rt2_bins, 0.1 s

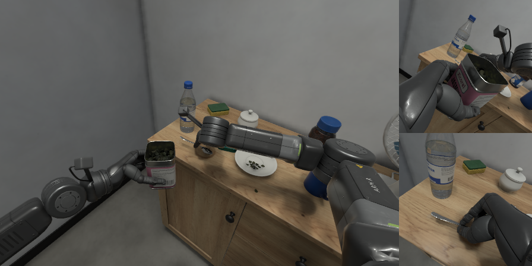R 579 -304 36, 35 21 -91, 57 -82 3, 0, tips 17 36 125, 17 53 126, 7 44 68, -9 41 60, -21 41 54. L 477 -132 90, -36 -87 -35, -91 40 -6, 67, tips 18 -7 125, 20 -89 125, 3 -88 125, -13 -88 122, -28 -85 109. Camera 140 -44 500, 67 -40 -63, -47 -88 6

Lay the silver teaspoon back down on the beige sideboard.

0 128 128 124 128 128 128 254 128 128 128 128 128 128 128 128 128 128 128 128 128 128 128 128 128 128 128 128 128 118 128 128 128 128 128 128 128 128 128 128 128 128 128 128 128
